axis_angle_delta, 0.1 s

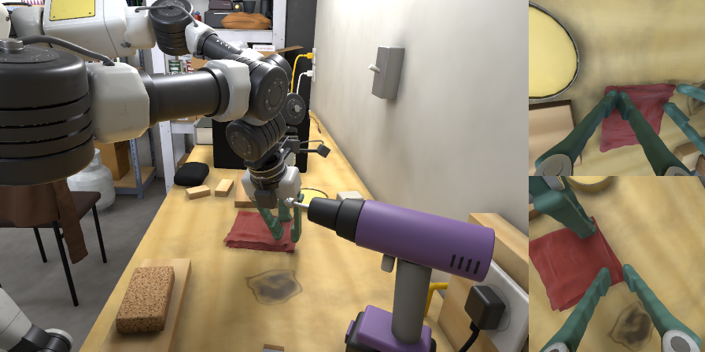R 725 45 931, 26 26 -93, 90 -41 14, 22. L 727 150 907, 2 -28 -96, -17 -95 27, 0. Camera 662 -543 1309, 2 92 -39, 100 -2 2

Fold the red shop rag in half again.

right position: -0.2 0.0 -0.5; rotation: -0.41 0.00 0.91 2.7
left position: 0.0 0.0 -0.1
